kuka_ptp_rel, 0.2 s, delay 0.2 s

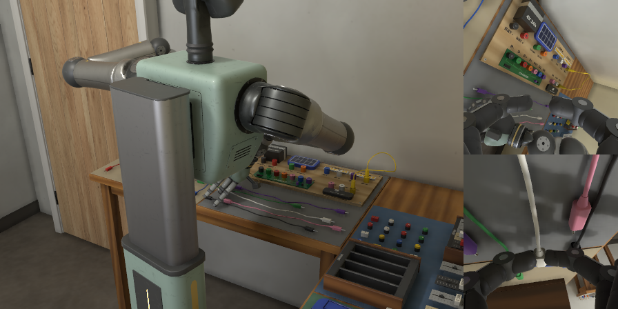R joints 62 -2 -95 81 -53 -8 -30, 355 240 14, -20 51 -84, -97 -24 9, 6, tips 0 -13 128, 23 94 136, 0 11 130, -23 89 140. L joints 119 101 -110 129 -54 7 -101, 483 346 288, 56 -44 -70, 48 -51 71, 15, tips 0 18 129, 23 -102 129, 0 -16 130, -23 -102 129. Torso joints 779. Base. Camera -760 -872 849, 66 63 -40, 68 -73 -3

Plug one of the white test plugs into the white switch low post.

R: PTP_REL {A1 5.97, A2 -0.04, A3 -0.88, A4 3.24, A5 -5.99, A6 -1.96, A7 -0.07}
R: GRIP(0.0)
R: SET_thumb({thumb_x 0.0, thumb_y -3.0, thumb_z 2.1})
R: SET_index({index_x 0.0, index_y -2.6, index_z 2.1})
R: SET_middle({middle_x 0.0, middle_y 4.0, middle_z 3.1})
R: SET_ring({ring_x 0.0, ring_y -2.2, ring_z 1.6})
L: PTP_REL {A1 -0.01, A2 -0.12, A3 -0.04, A4 -0.05, A5 0.04, A6 -0.03, A7 0.05}
L: GRIP(15.0)
